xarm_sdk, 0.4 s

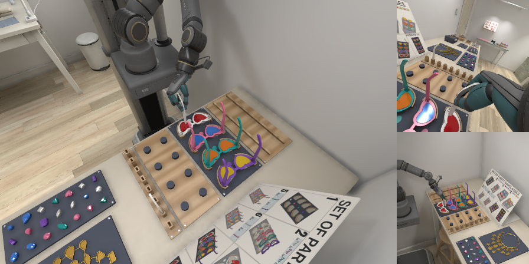R 402 19 969, 43 -1 -90, -1 -100 0, 0, tips 13 31 104, 14 44 106, 6 37 55. Base. Camera 799 -150 1434, -50 29 -82, 52 85 -2
arm.set_servo_cartesian([402.2, 19.3, 968.8, 179.8, -25.6, -0.5])
arm.set_gripper_position(0)
arm.move_thumb(12.6, 30.7, 104.4)
arm.move_index(13.9, 43.5, 105.6)
arm.move_middle(5.5, 36.8, 55.4)
base.move(0.0, 0.0, 0.0)

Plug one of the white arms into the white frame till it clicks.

arm.set_servo_cartesian([386.1, 125.1, 952.3, 179.9, -25.1, -0.5])
arm.move_thumb(14.7, 37.7, 102.4)
arm.move_index(14.8, 37.3, 103.5)
arm.move_middle(5.5, 36.8, 55.3)
